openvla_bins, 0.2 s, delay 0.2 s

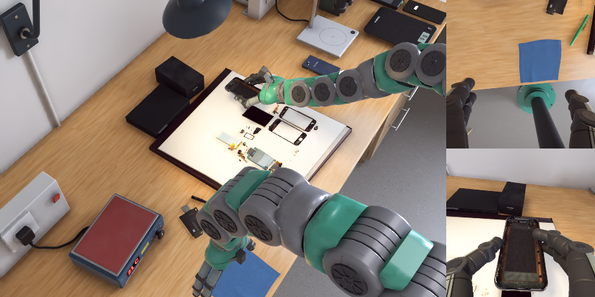R 66 -174 1451, -66 -12 75, 55 -75 37, 49, tips 0 -35 145, 12 25 145, -12 38 147. L 7 249 1011, 0 60 80, 69 -58 44, 126, tips 0 75 145, 12 -74 147, -12 -74 147. Camera 1166, 0 -60 -80

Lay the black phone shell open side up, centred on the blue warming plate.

106 150 105 128 123 122 69 128 128 128 128 128 128 128 128 128 128 135 122 128 128 128 255 128 128 128 128 128 128 128 128 128
